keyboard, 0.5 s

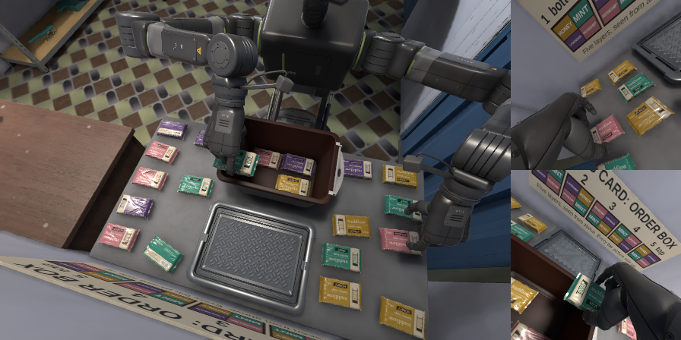R -65 477 254, 0 100 -1, -26 -1 -96, 34, tips 15 13 124, 15 80 125, 6 45 63, -10 42 56, -22 42 51. L 336 545 103, 2 99 12, 16 -12 98, 39, tips 15 -10 124, 15 -84 125, 6 -43 74, -10 -40 66, -21 -39 60. Base. Camera 666, -3 90 42, 100 4 0

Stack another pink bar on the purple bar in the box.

R> d42 f5 w17 x15 L> d29 f48 s16 x1
